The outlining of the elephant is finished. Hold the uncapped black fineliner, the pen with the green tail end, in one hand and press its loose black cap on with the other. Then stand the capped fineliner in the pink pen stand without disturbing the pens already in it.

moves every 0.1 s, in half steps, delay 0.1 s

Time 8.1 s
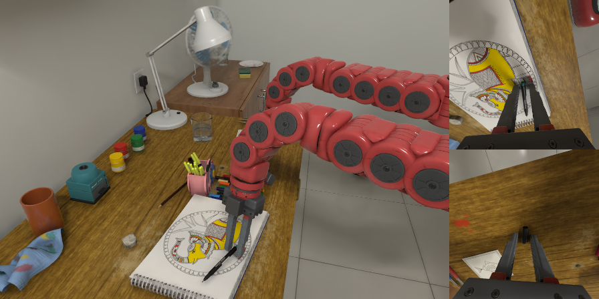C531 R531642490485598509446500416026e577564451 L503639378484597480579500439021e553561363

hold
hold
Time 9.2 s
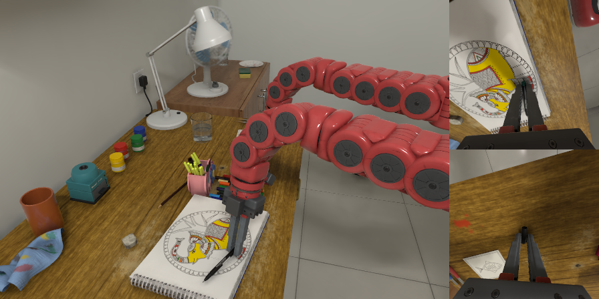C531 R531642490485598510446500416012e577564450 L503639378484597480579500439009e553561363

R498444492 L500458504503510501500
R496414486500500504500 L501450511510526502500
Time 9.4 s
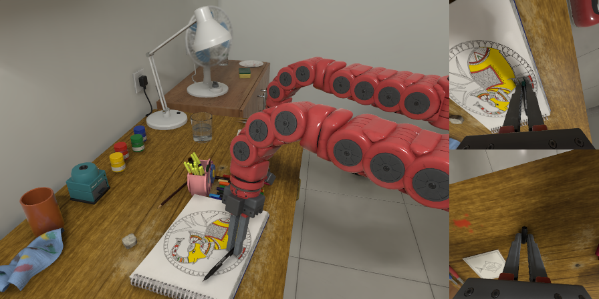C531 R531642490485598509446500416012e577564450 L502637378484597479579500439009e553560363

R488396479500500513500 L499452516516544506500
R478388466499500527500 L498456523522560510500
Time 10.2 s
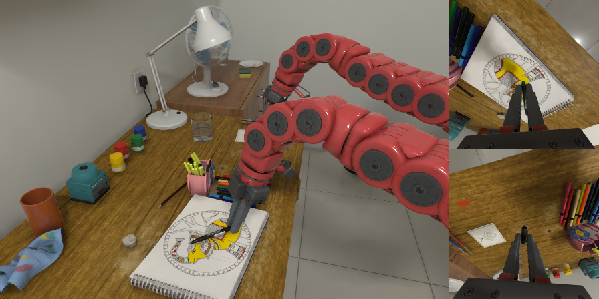C531 R525616483463593509448487416012e583554439 L502627385471596505543517411009e558557347

R484462485500502520500 L501488517507528510500
R485460487500502520500e537570527 L499484521508528512500
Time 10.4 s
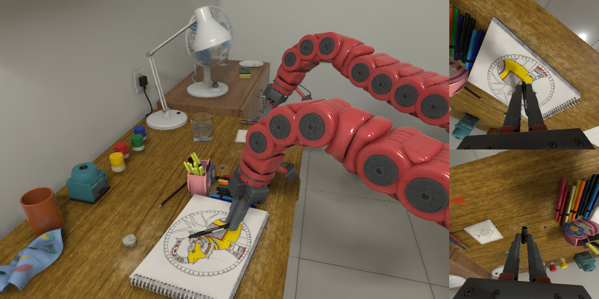C531 R524614481458591509449484416012e585553437 L501626386469595509535520408009e558557345

R484466479500498518500e546594542 L499488516508526512500e537600527
R485476472500496518500e553598552 L498492510507524510500e541608536
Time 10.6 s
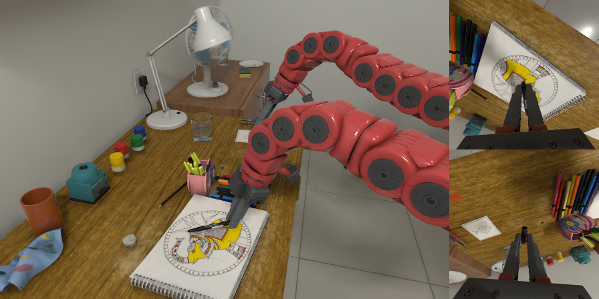C531 R522610481454588509448482416012e586554437 L501625387467594513527522406009e559558344

R487488458497492517500e550580545 L498500501505522511500e541590536
R487486458495494518500e543550535 L500502496504520509500e533564529
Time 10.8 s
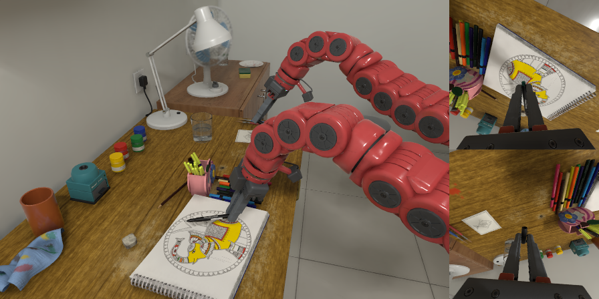C531 R521607481449586511448480417012e590562441 L500623390465592519518526405009e563567346

R487478468495496518500e534534530 L501498502503522512500
R485472472496498520500e531528528 L502496508504524514500
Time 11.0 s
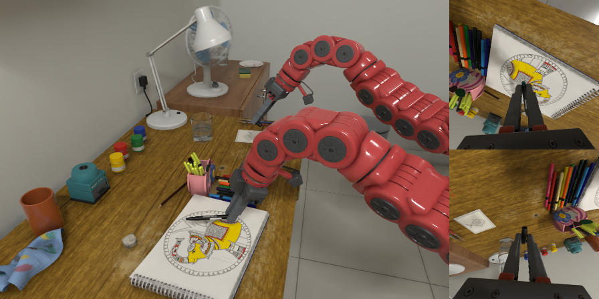C531 R519606477445583509451477416012e594567443 L500623390464591522512528405009e566572348

R471458463498498529500e540538534 L500490524507540523500
R458440443498498543500e549550539 L498486538512558534500e540558528
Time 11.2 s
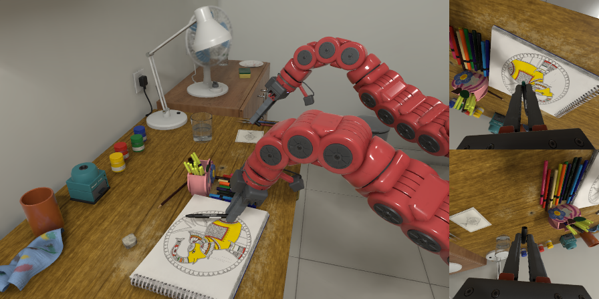C531 R518604475441581508453474416012e597569445 L500623390463589525505529405009e568575349

R446432422497496554500e547566535 L495482546511570548500e542566529
R441428408493494561500e540574523 L494480549511572557500e540574523
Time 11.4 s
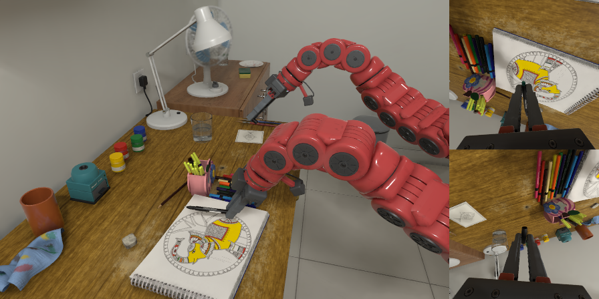C531 R515600472434575509455470416012e600572448 L500622393461586533490532406009e571578352

R440428405493494565500 L493480547510570564500e530580512
R441424406492494568500e518554496 L493474547511568570500e522582496
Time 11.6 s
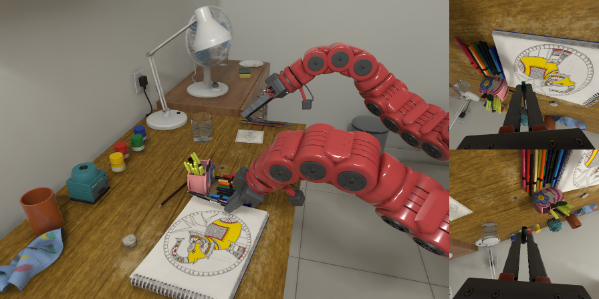C531 R510595466424564508461464416012e604577450 L500621398457578545466532411009e574584354

R444430409493494570500 L495472546510566573500
R448434412493494570500e514578465 L498470547509562575500e510544484
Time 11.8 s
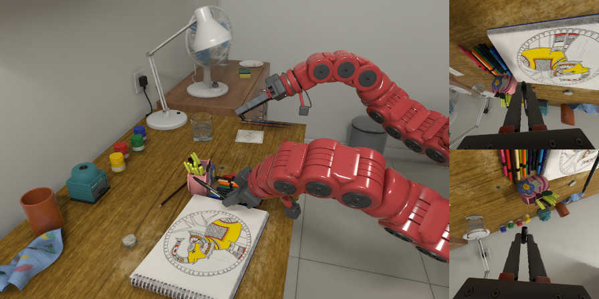C531 R505589458413550506469456416012e606582450 L499619401453569556445527421009e576590354

R451448415495492569500e506562475 L498478547508554574500e508566474
R459452422496494566500e511534473 L495470542510546573500e503560474
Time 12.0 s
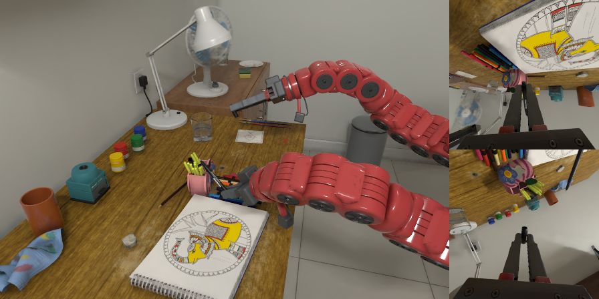C531 R501584451406533504479449417012e608587448 L499617405451558566427515433009e578594353

R468468431498494561500e513526467 L496472539508536565500e497556475
R477480442499496554500e506528466 L498488538507528552500e494548478
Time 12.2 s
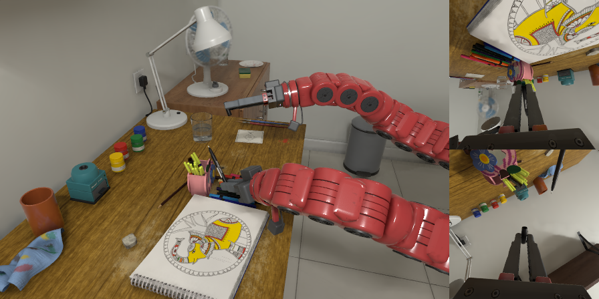C531 R497579445401516501490444418012e609591445 L498612408450546574417500444009e579598351

R486490460502500541500e500530471 L499490536505518535500e491530486
R494506468503500525500 L498488529503510521500
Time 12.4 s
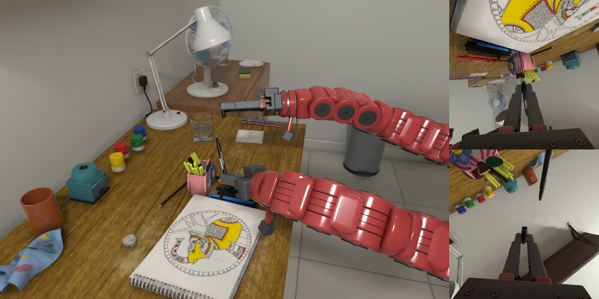C531 R495577439400501499500442419012e610594441 L498609411450536579413487452009e579601350

R497508475 L500482520
R500506482501500506500e476574478 Le495496503
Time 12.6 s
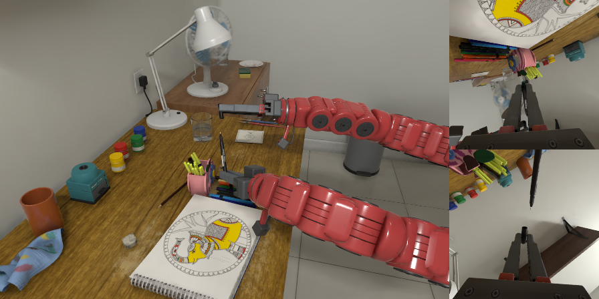C531 R494578437400492499505442418012e610597439 L498609414451531581413481455009e578603349

Re477566484 L502494504
hold
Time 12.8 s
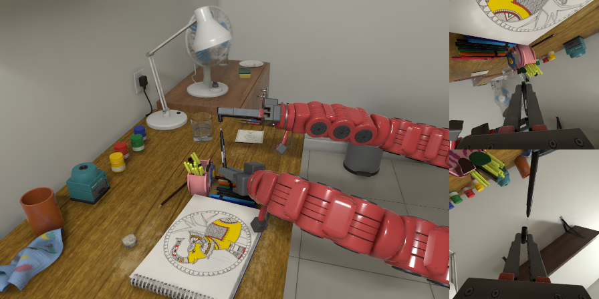C531 R493580435400491499506443418012e610599438 L498608415451530582413479455009e578602349

hold
hold
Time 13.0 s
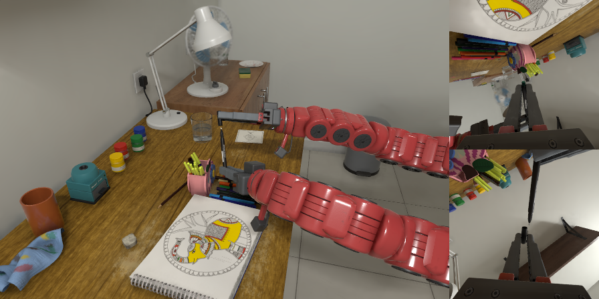C531 R493580435401490499506442419012e608605436 L498608415451530582413479455009e578603349

hold
R502498499 L502498499
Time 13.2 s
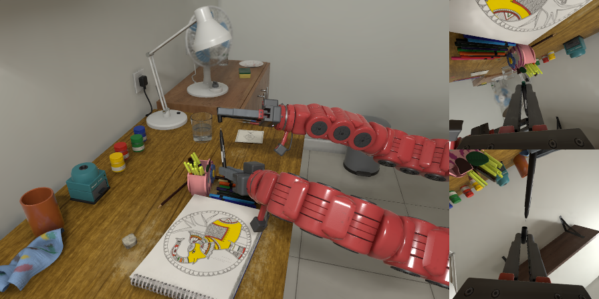C531 R493578434401489499507443418012e607606436 L497608415451530582413480455009e578603349

hold
R502498499
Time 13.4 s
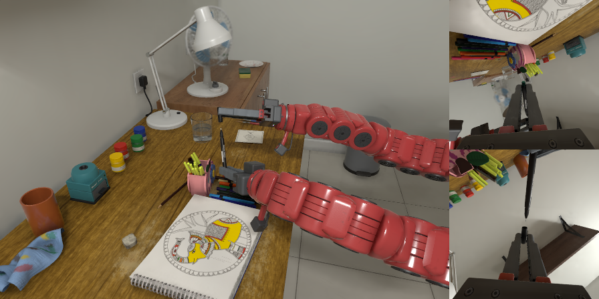C531 R494579435401489499507443418012e608606436 L498608415451530582413480455009e578603349

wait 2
L502496499
hold
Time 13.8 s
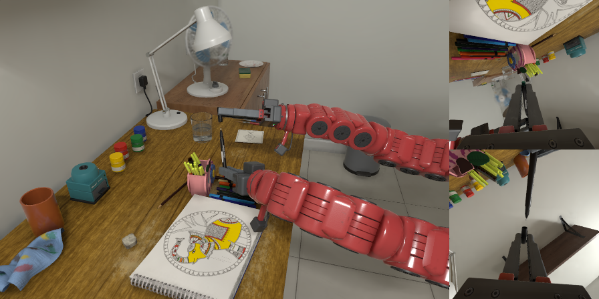C531 R494579435401489499507443418012e608606436 L497608415451530582413480455009e577603349

hold
R501500493
R501504488499500498500
R500508487
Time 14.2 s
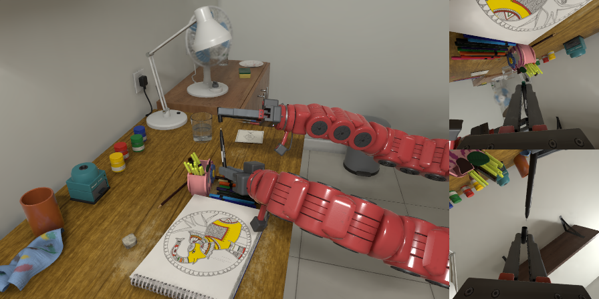C531 R494579435401489499507443418012e607606436 L497608415451531582413480455009e577603349

R503510488
R503512488
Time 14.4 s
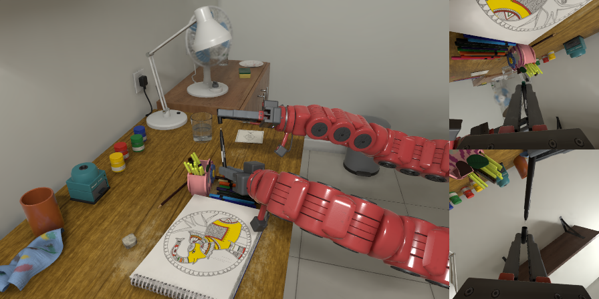C531 R493579434401490499507443418012e607606436 L497608415451531582413480455009e577603349

R505514487
R506516484
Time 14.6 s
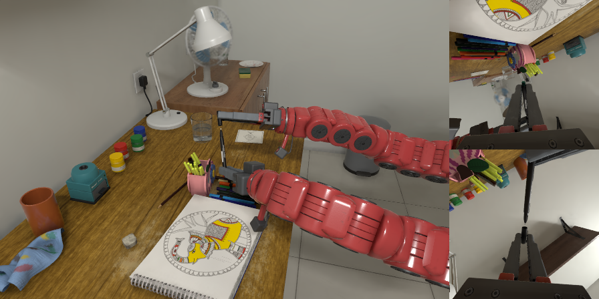C531 R493581433400490499506442418012e607607435 L497608415451531582413480455009e577603349

R505518482
R505518482
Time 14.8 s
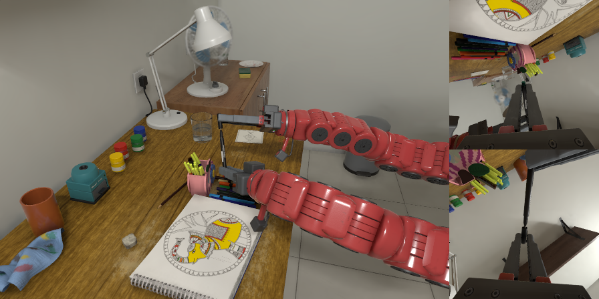C531 R494582432400490499506442418012e608609434 L497608415451531582413480455009e577603349

R505518482
R505518482
